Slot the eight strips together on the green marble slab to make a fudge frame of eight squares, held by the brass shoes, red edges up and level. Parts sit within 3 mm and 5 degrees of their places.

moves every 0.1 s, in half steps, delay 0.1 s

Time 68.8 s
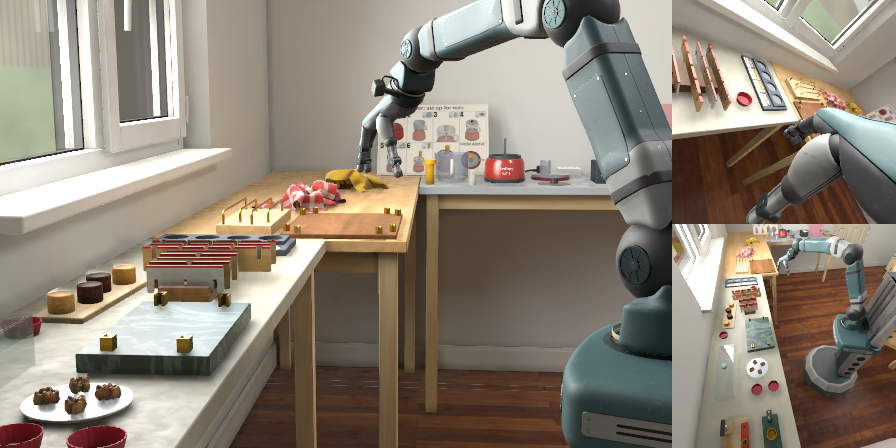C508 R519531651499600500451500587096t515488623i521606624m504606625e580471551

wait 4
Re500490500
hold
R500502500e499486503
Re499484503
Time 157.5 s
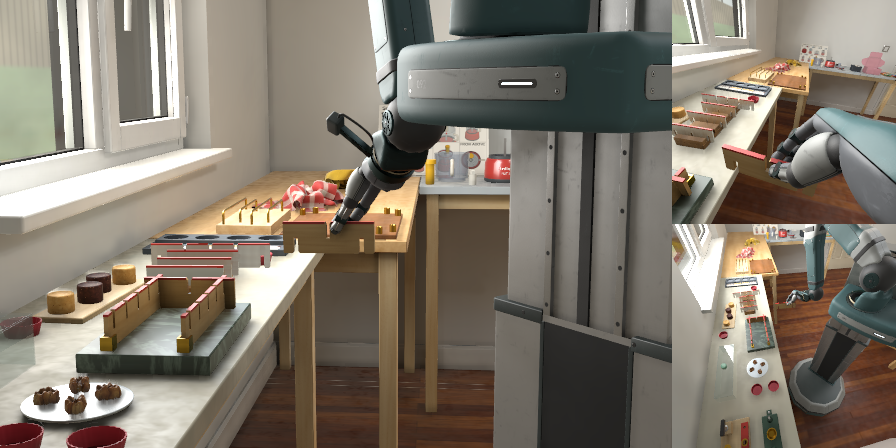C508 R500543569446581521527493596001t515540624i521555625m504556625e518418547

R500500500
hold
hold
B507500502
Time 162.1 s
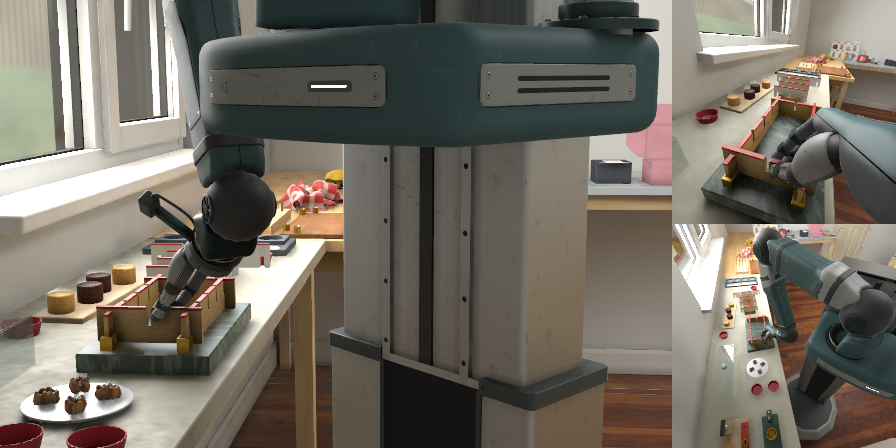C508 R444562524441580514515494599001t514540624i521555625m504556625e460441514

R500508500
Rt502515495
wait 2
R500500500t500508497i500495498m500497499
Rt499500500i499500500m500499500
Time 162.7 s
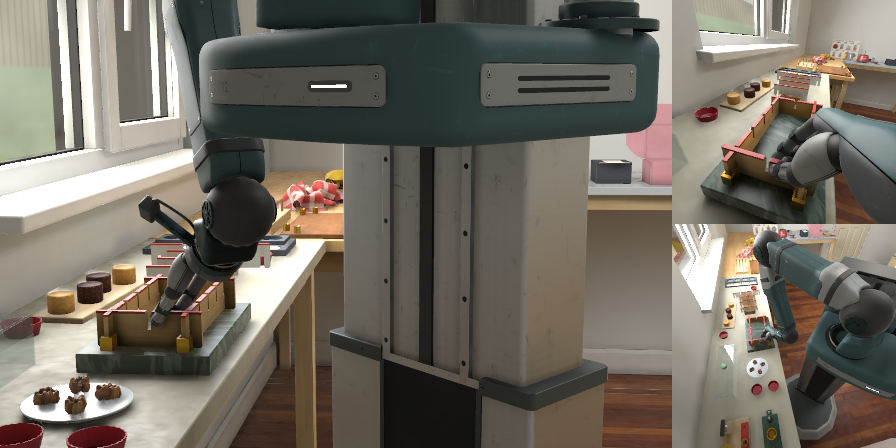C508 R444564524441580514515494599001t515539625i521555625m504556625e459442514

R500498500t500498500i500502500m500502500
R500494500t500496500i500504500m500504500
R500478500t500496500i500504500m500505500
R500460500m500503500
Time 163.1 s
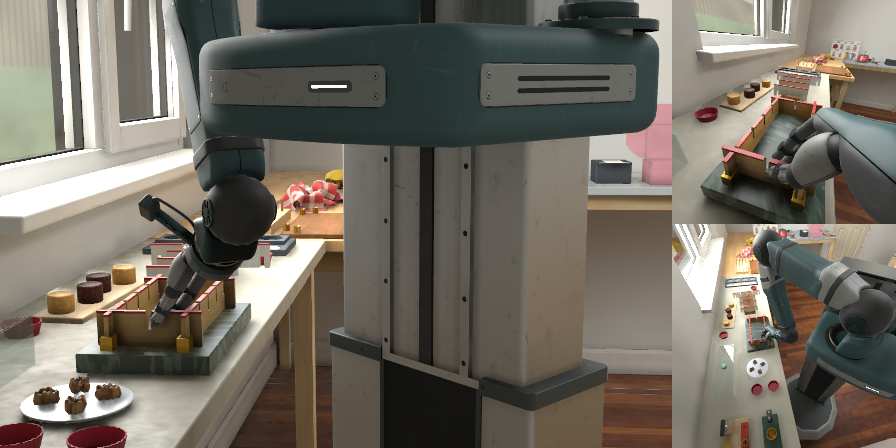C508 R444563524441580514515494599006t515537625i520557625m504558626e459441514

R499442498t500498500i500501500
R499436498
R499458498i501500500
hold
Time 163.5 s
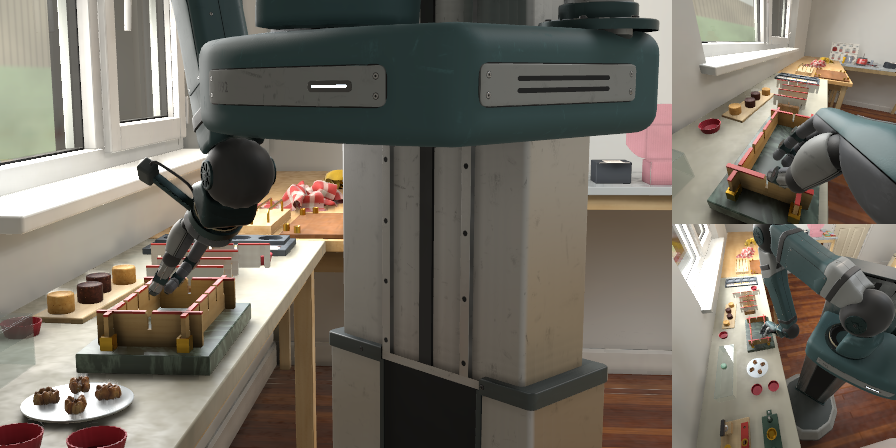C508 R444551524441580514515494599012t514534625i520560625m504561626e461429511

R498500501
hold
hold
hold
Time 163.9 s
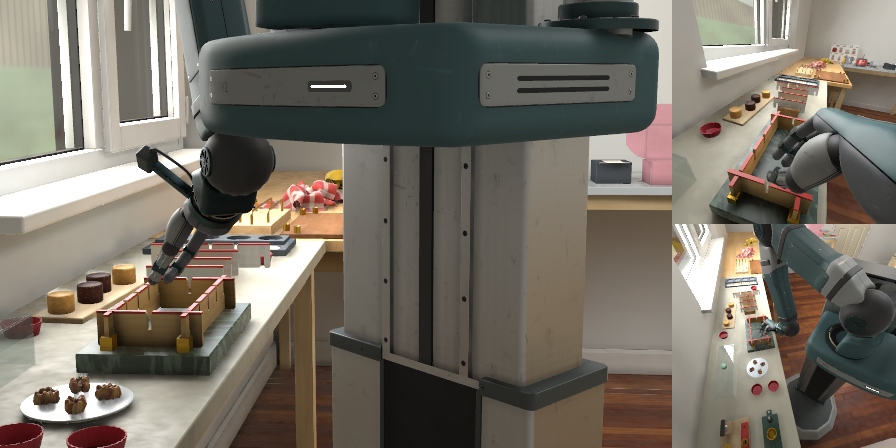C508 R444550524441580514515494599012t515534625i521560626m504561626e461427511

B496500504
R500500500500500500500 B485500515
B470499530
R503500503 B457498544
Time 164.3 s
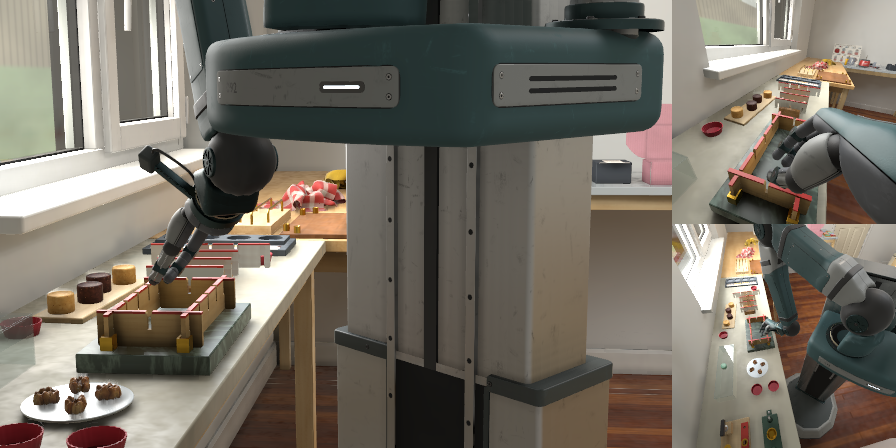C508 R444550524441580512512494599012t515534625i521560626m504561626e462427512

R503500501 B448498552
B444497555
B446497556
B452498549
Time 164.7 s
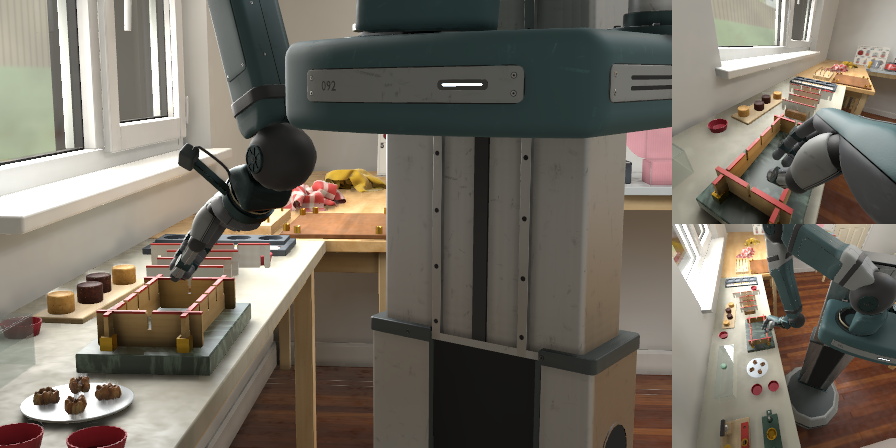C508 R450550529440580502496494600012t515534625i521560626m504561626e468427519

R497500499 B462498537
B476499524
B489500507
R499500498 B490500488
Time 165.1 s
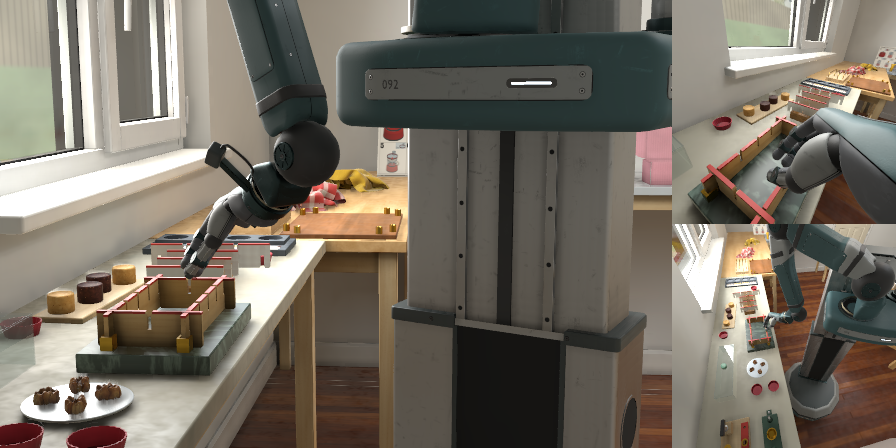C508 R453550533440580496486494599012t515534625i521560626m504561626e473427525

B479500471
B465501455
B455502442
B451503437
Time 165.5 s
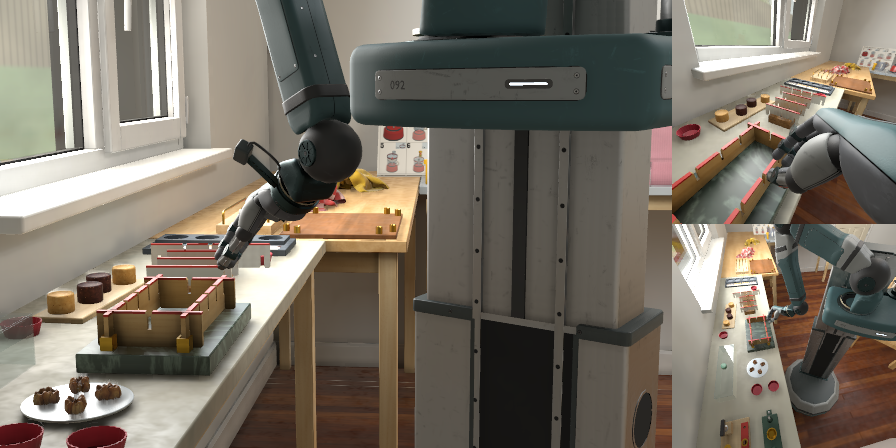C508 R465550551440580502496494600012t515534625i521560626m504561626e482427537

R499500498 B452502440
B459502449
B470501462
B485500480
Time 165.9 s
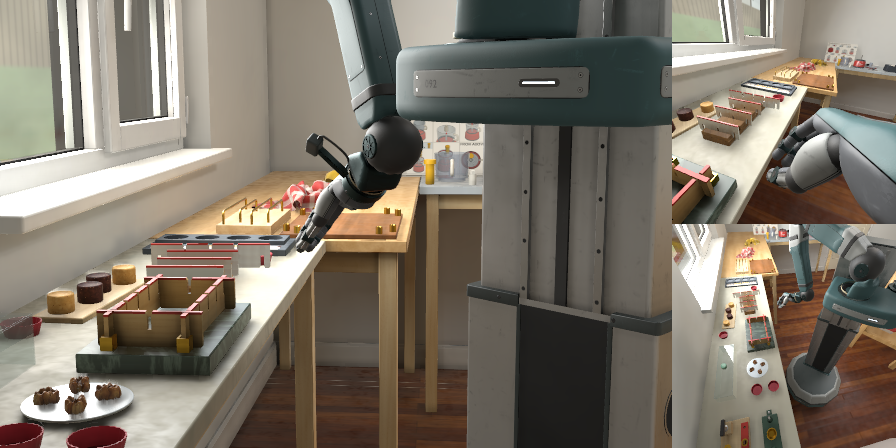C508 R490550578441580512513494599012t515534625i521560626m504561626e505427563

R496498495
hold
R499500498
hold
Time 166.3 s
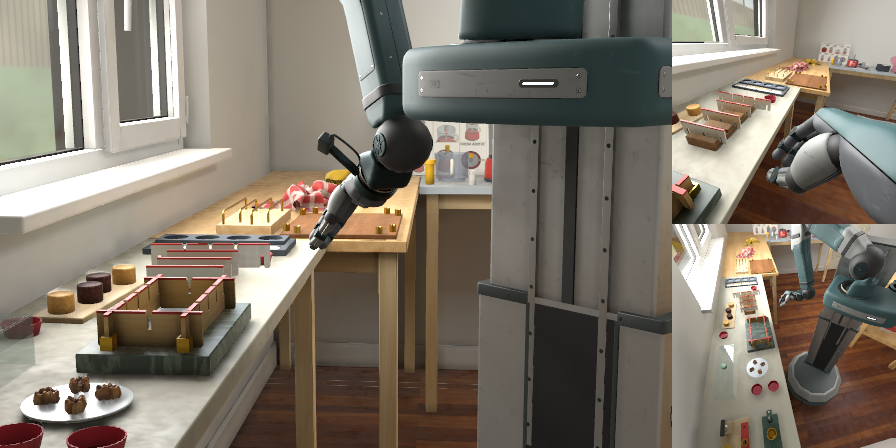C508 R492550580441580514515494599012t515534625i521560626m504561626e510427567

hold
hold
R481500528
R464500559500498500500
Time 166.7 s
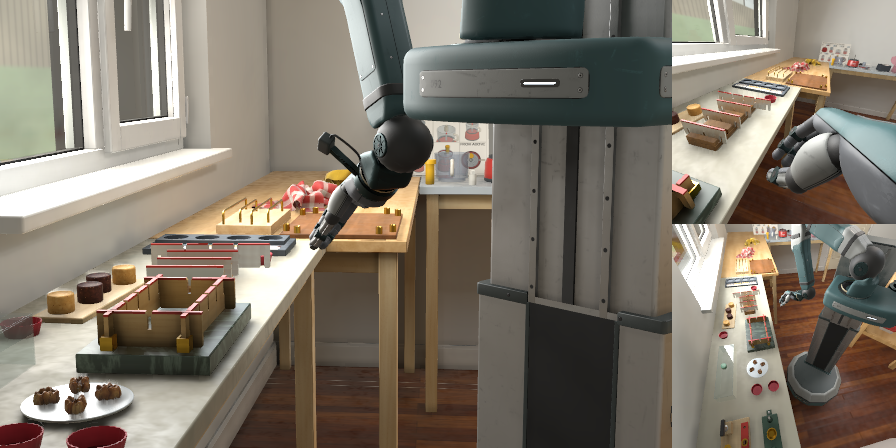C508 R492550581441580513515494599012t515534625i521560626m504561626e510427567

R452500577
R447500585
R446498588500498500500
R447498590
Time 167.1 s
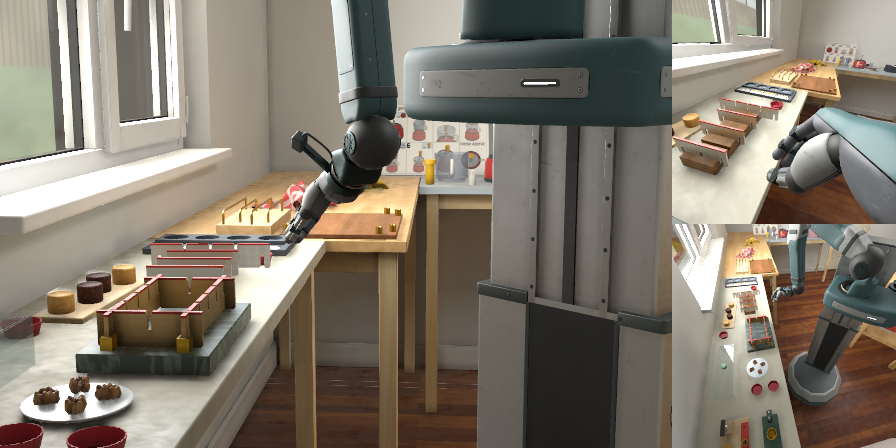C508 R481550598441580513513494599012t515534625i521560626m504561626e509424565

R447498590502498499500
R447498590
R447500590
R449500589499500498500
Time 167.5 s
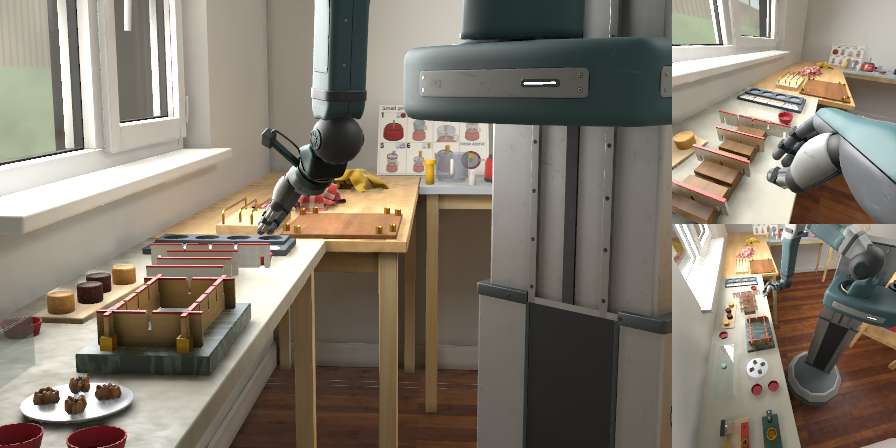C508 R468550618441580512512494599012t515534625i521560626m504561626e508425565

R449498589
R449500589502500499500
R450500591502500499500
R451504590
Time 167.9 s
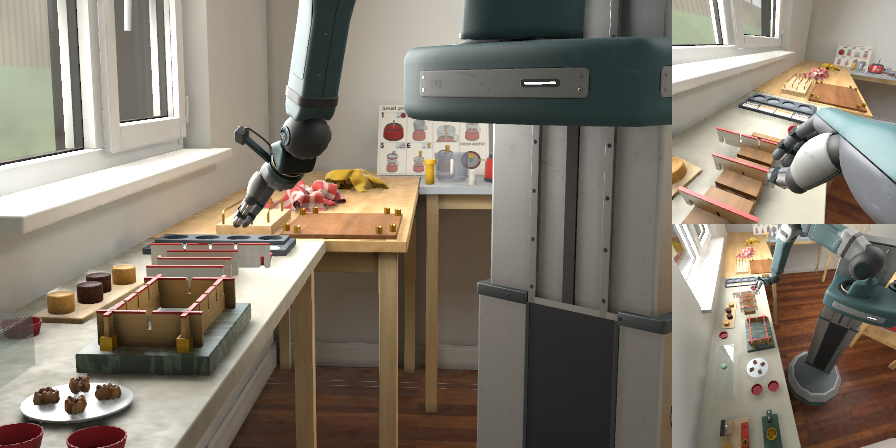C508 R456550637441580511511494599012t515534625i521560626m504561626e507432567

R454516585
R459532576502500499500
R470540558
R483540538
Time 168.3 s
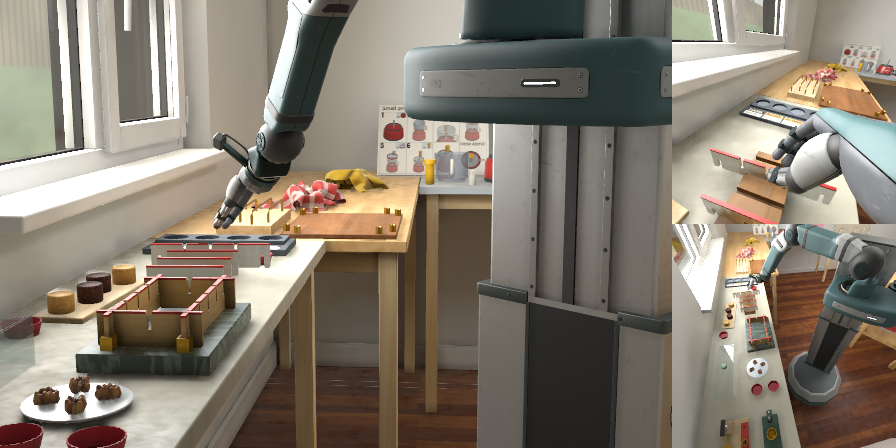C508 R445555655442581511511494599012t515534625i521560626m504561626e505447570

R494528518
R501514506
hold
hold
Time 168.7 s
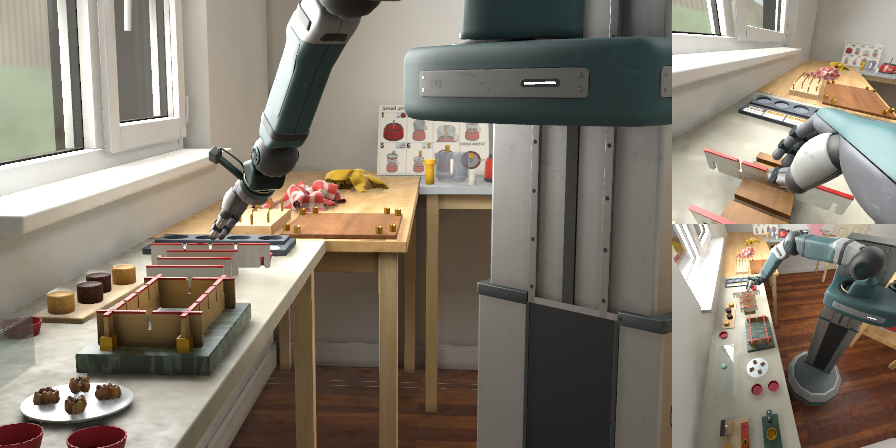C508 R444560659442581511511494599012t515534625i521560626m504561626e505458570

hold
R503514501
R506528504501500497500
R505530502
R503524501t501506500i500494500m501494500
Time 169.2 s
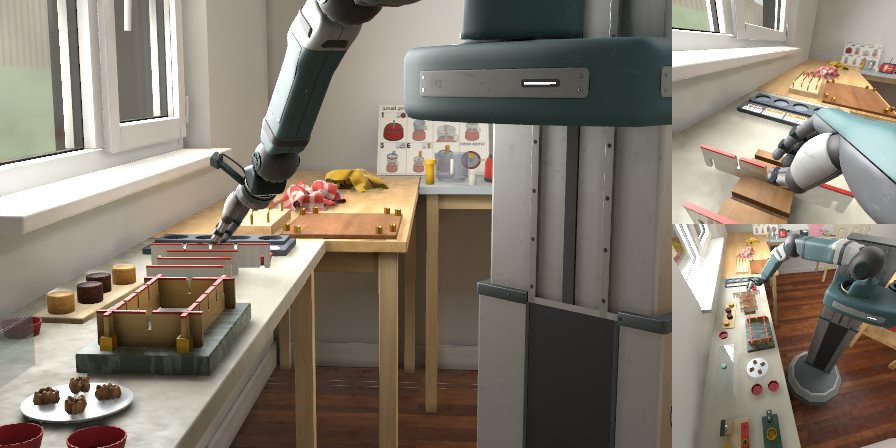C508 R444563659442581512511493599012t515534625i521560626m504561626e505462570

R502516499
R500506500t500506500i500494500m500494500
R500502500t500506499i500494499m500494499
Rt500506498i499496498m500498499
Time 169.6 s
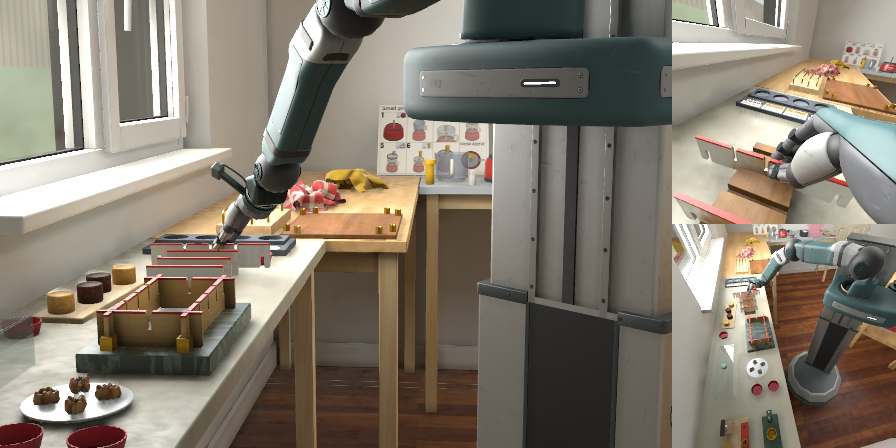C508 R445566659443581512510493599002t515538625i521555626m504555626e506465570

R500502500500500500500t501512496i499493497m500497498
Rt502517493i499490496m500496497
R500496500t501516494i499490496
R500478500t501516494i499488496m500494498
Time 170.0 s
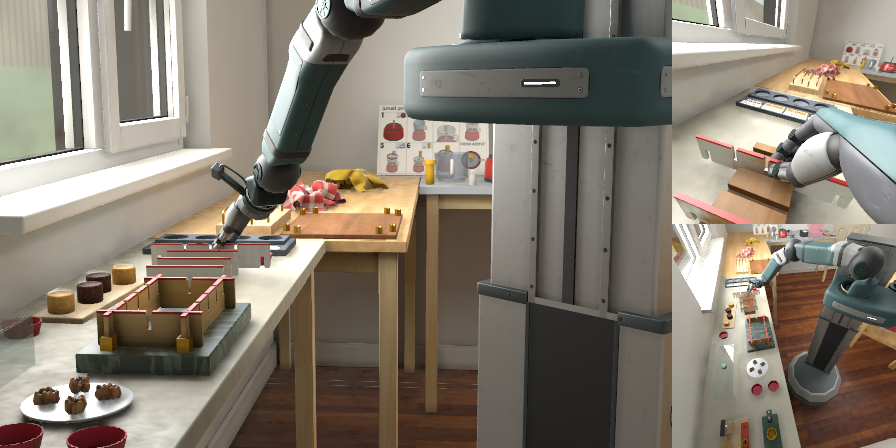C508 R445566659443581512511493599000t515540624i521554626m504554625e506466570

R500454500m501494497
R498432496
R493418490500498500500
R481418471500494500500
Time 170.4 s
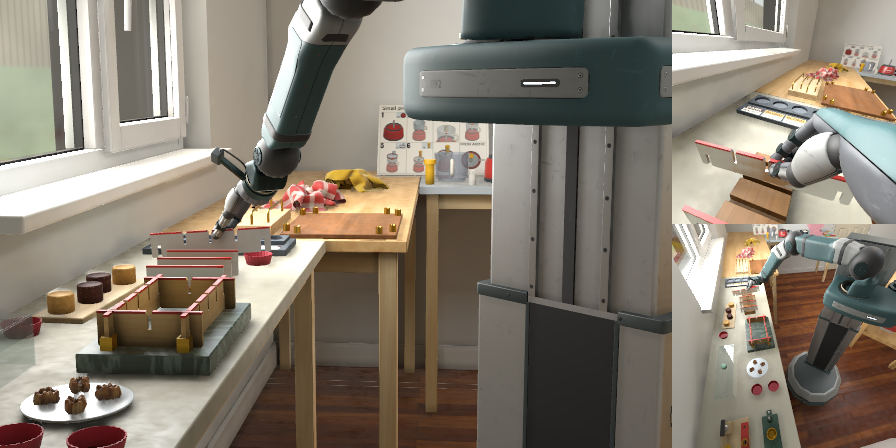C508 R445557659442581512511493599000t515540624i521553626m504554625e505456571

R470430450499492498500
R461458430499490498500
R456484417500488500500
R455498410500486500500
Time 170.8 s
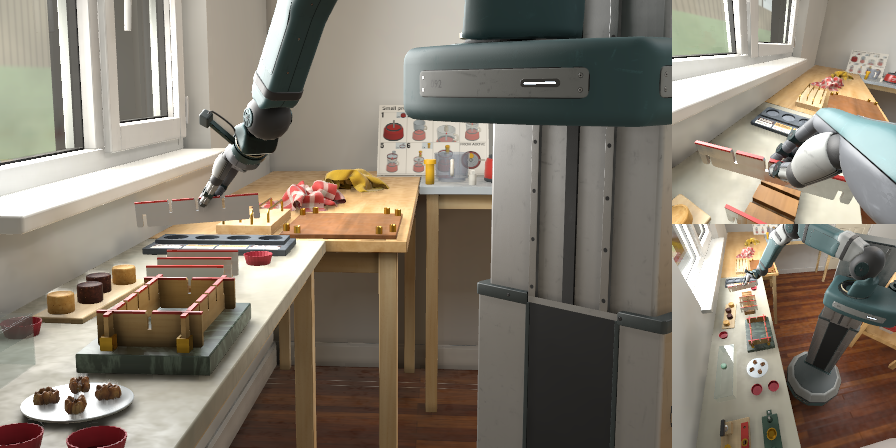C508 R439543649442581509505493600000t515540624i521553626m505554625e503439567

R457500410499486498500
R466500421499488498500
R473500436499490498500
R483500460498494501500
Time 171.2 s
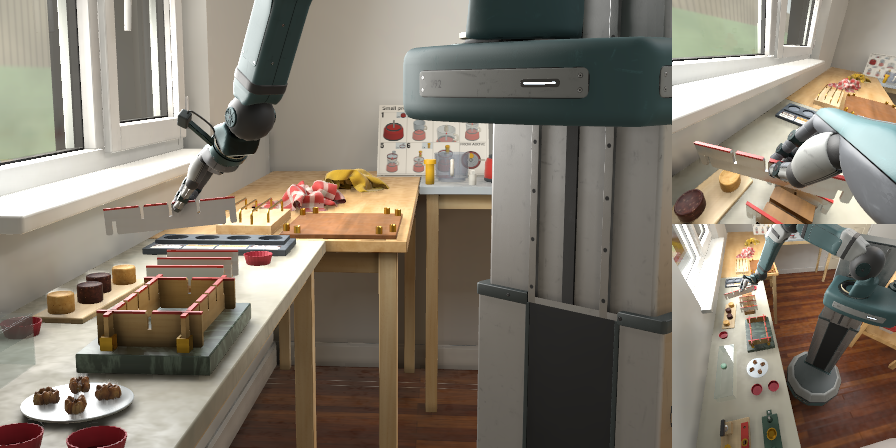C508 R431543630442582503495493600000t515540624i521553626m505554625e497432561

R490500481
hold
R498500496
hold
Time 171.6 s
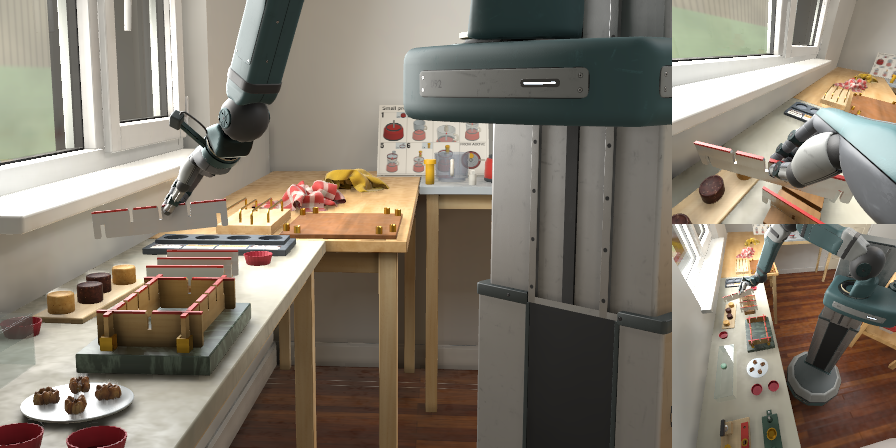C508 R429543624442581501492493599000t515540624i521553626m505554625e496431559

hold
hold
B497500504
B491500511
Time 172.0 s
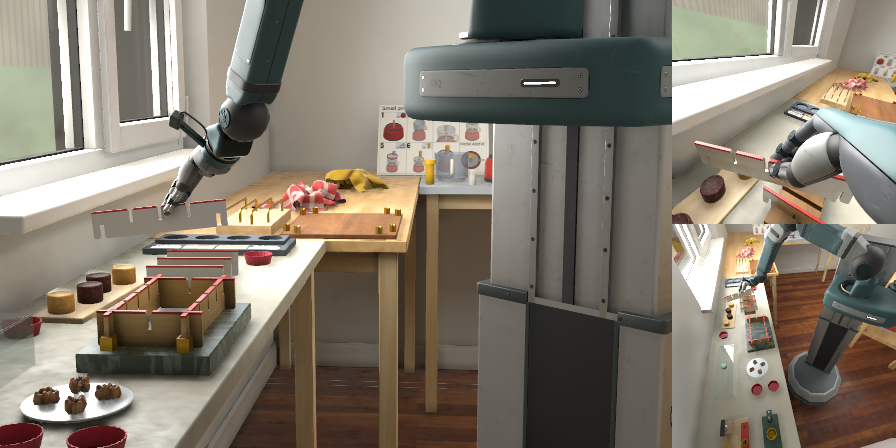C508 R429543624442582501492493599000t515540624i521553626m505554625e495430559

B483500518
B476500525
B470499531
R499500498 B464499539
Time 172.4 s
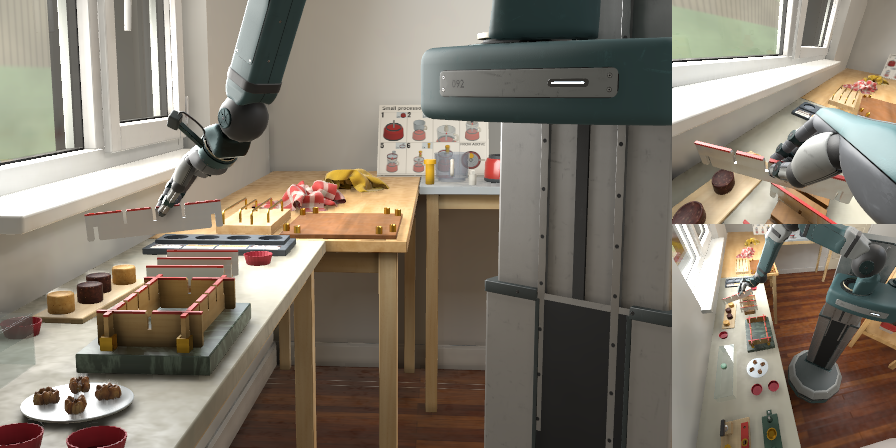C508 R427543620442582497485493599000t515540624i521553626m505554625e498431559

R499500498500498500500t503516494i499489495m500495498 B459499545
B453498552
R500498500 B448497559
B444497564
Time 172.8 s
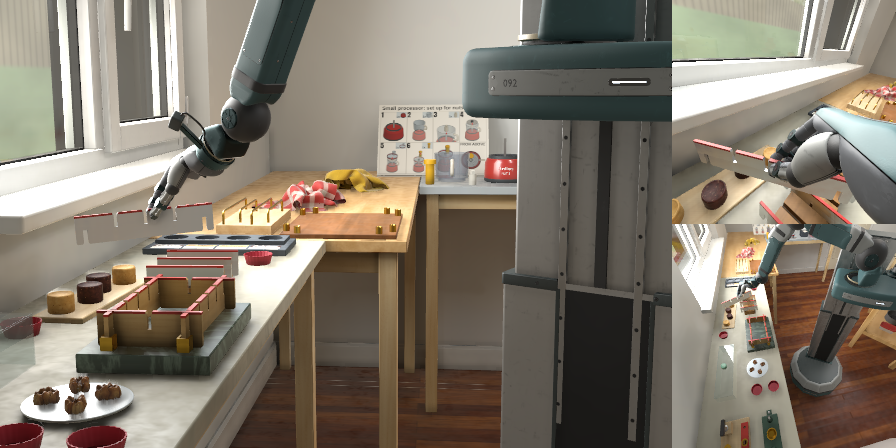C508 R425543612444582488470493595000t515540624i522553626m505554625e503431563

B440497568
R500500500 B437496572
R500500500 B434495577
B432495579
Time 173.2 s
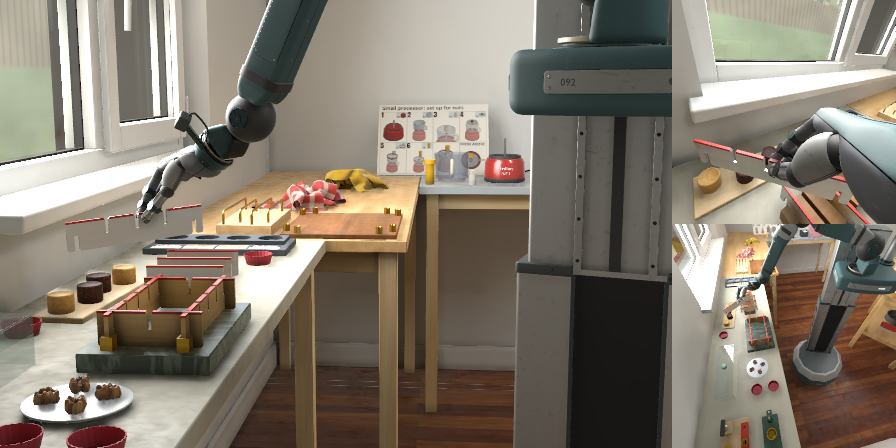C508 R424543601447582476450493586000t515540624i522553626m505554625e511430569

B430495579
B429495580
R499500498 B429494582
B430494581
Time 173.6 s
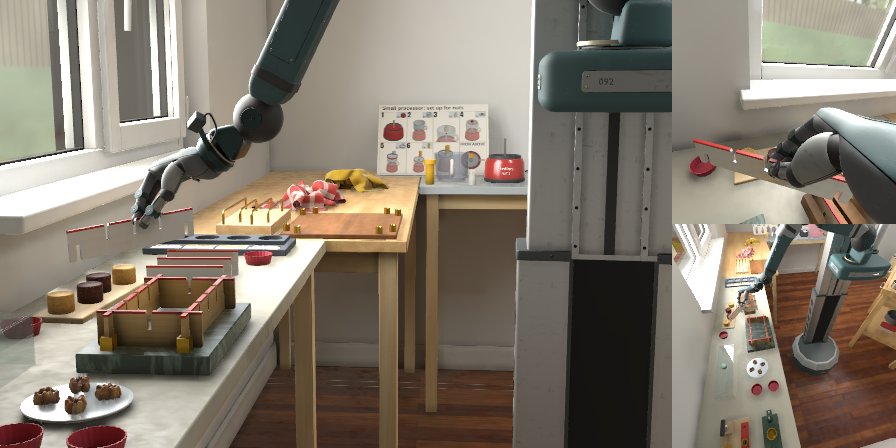C508 R425543587455582464430493571000t515540624i522553626m505554625e518430578

B431494578
B432495575
B435495573
B438495570
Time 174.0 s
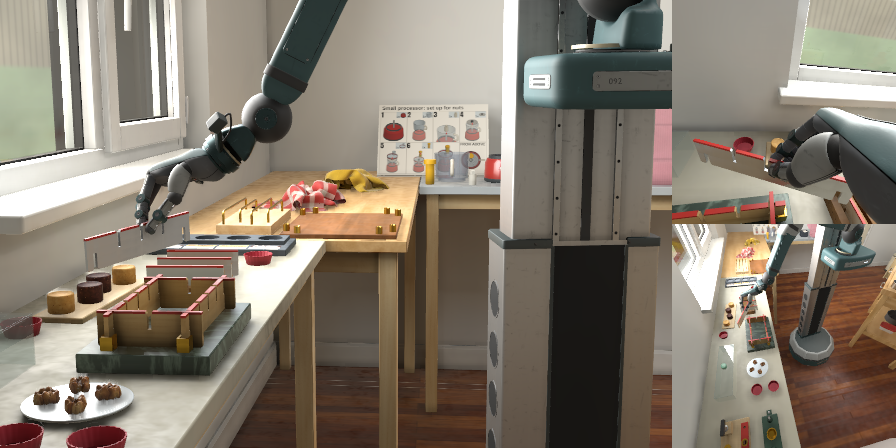C508 R430543575465582454415493552000t515540624i522553626m505554625e522430589

R499500498 B441496566
B445496560
R498500501500500500500 B450496556
B456497549
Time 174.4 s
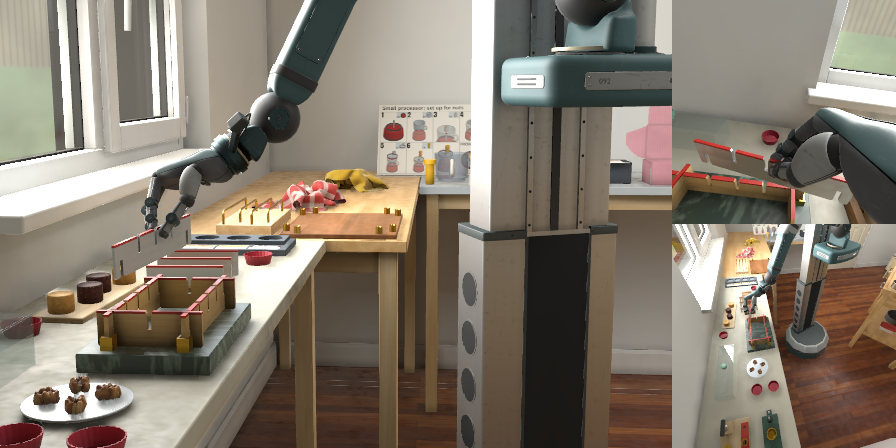C508 R437543565476582448406493533000t515540624i522553626m505554625e524430598

B462498540
R502500499 B467498534
B473498528
R500498500 B479499519
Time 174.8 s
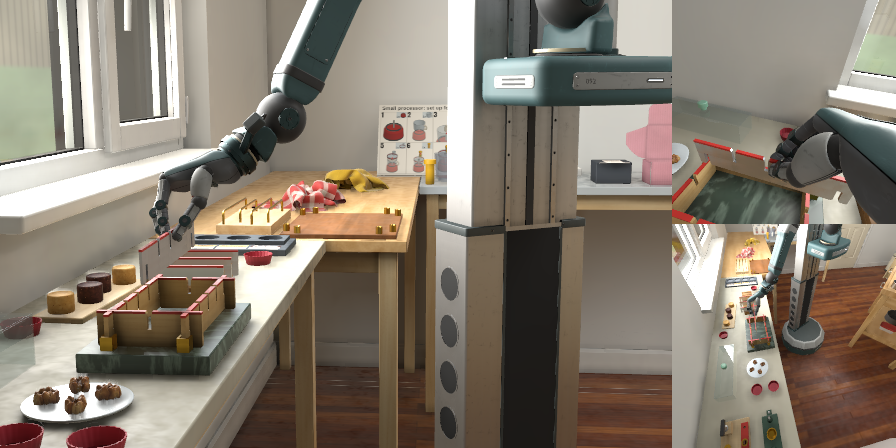C508 R442543560483582445402493520000t515540624i522553626m505554625e524431605

B486499510
R500500500 B493499505
R500500500
hold
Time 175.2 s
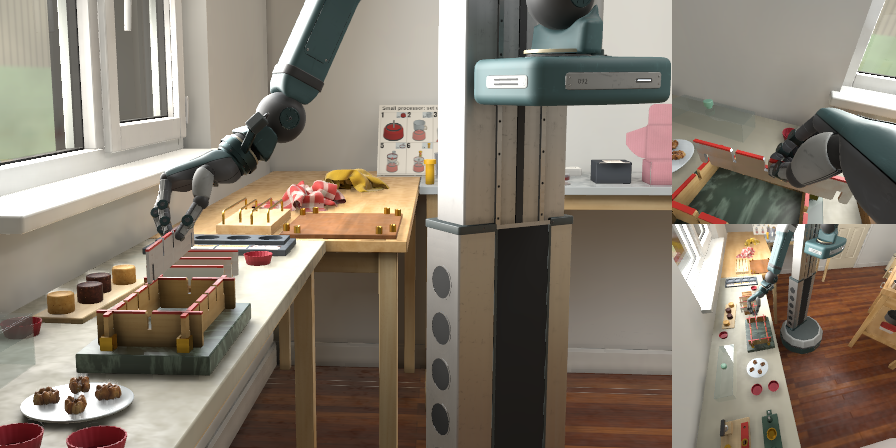C508 R442543561485582444402493517000t515540624i522553626m505554625e523430608

hold
hold
hold
hold
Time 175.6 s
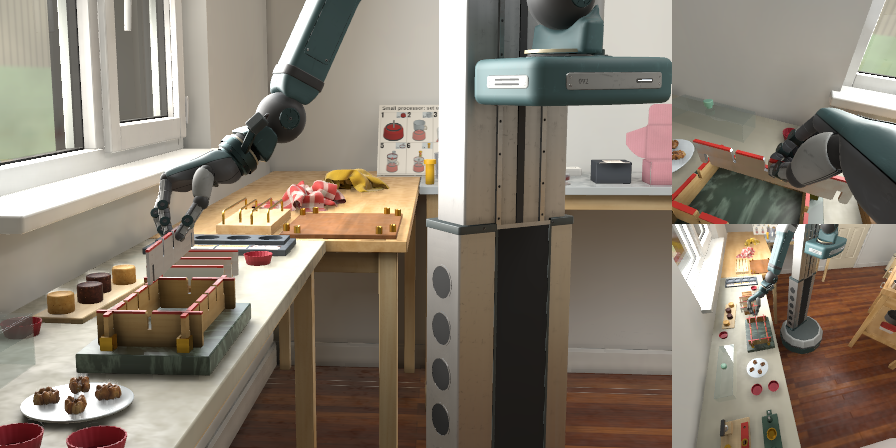C508 R442543560485582445402493517000t515540624i522553626m505554625e523431608

hold
hold
hold
R501514482496500500500 B500500500
